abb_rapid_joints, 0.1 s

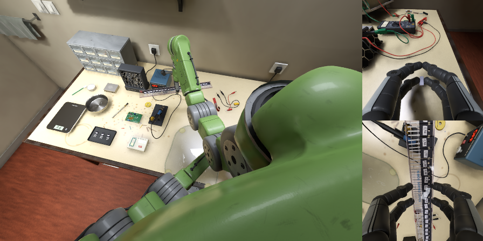R joints 14 20 37 59 115 153 123, 574 -326 219, 0 0 -100, 93 -37 0, 37, tips 19 -27 146, 18 26 146, -18 27 146, -18 -26 146. L joints -77 26 18 22 79 -59 11, 41 -416 47, -58 -57 -58, -70 71 0, 0, tips 18 5 147, 18 -8 147, -18 -13 146, -18 10 147. Torso joints 773. Head -32 60. Camera 90 -39 842, 42 -26 -87, -52 -85 0
T_ROB_R: MoveAbsJ [14.2,19.6,36.7,58.6,115.0,153.3,122.8], vmax, fine, tool0;
T_ROB_R: g_MoveTo 37.1;
T_ROB_R: Set_thumb [18.5,-26.7,145.5];
T_ROB_R: Set_index [18.4,26.4,145.5];
T_ROB_R: Set_middle [-18.4,26.7,145.8];
T_ROB_R: Set_ring [-18.4,-26.5,145.7];
T_ROB_L: MoveAbsJ [-77.3,25.9,18.1,21.7,79.4,-59.4,11.4], vmax, fine, tool0;
T_ROB_L: g_MoveTo 0.0;
T_ROB_L: Set_thumb [18.4,5.4,147.2];
T_ROB_L: Set_index [18.4,-7.6,147.1];
T_ROB_L: Set_middle [-18.4,-12.5,146.4];
T_ROB_L: Set_ring [-18.4,10.0,147.0];
Set_torso [772.8];
Set_head [-31.6,60.3];

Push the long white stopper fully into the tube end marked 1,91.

T_ROB_R: MoveAbsJ [14.1,19.5,36.9,58.6,114.9,153.5,122.7], vmax, fine, tool0;
T_ROB_R: g_MoveTo 22.3;
T_ROB_R: Set_thumb [18.4,9.7,127.0];
T_ROB_R: Set_index [18.4,-22.6,114.6];
T_ROB_R: Set_middle [-18.4,-23.3,114.8];
T_ROB_R: Set_ring [-18.4,23.2,115.0];
T_ROB_L: MoveAbsJ [-74.8,12.4,32.8,28.0,77.4,-64.3,21.1], vmax, fine, tool0;
T_ROB_L: g_MoveTo 0.3;
T_ROB_L: Set_thumb [18.4,-5.6,141.2];
T_ROB_L: Set_index [18.4,7.4,139.1];
T_ROB_L: Set_middle [-18.4,5.5,139.4];
T_ROB_L: Set_ring [-18.4,-8.0,139.0];
